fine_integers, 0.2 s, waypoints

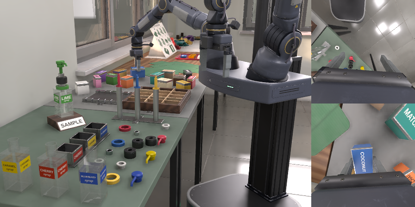R 199 -770 70, 0 0 -100, 26 97 0, 57. L 409 236 259, 0 0 -100, 0 100 0, 110. Base. Camera 1135 1141 495, -46 -84 -29, -87 49 0
19862,-77003,6985,-4097,-31129,-41,5666,40911,23613,25939,-5,-31396,-18,11000,0,0,0

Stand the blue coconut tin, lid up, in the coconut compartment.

19984,-76679,11569,-4098,-31125,-33,5073,40892,23651,25944,-2,-31409,7,11000,1,0,0
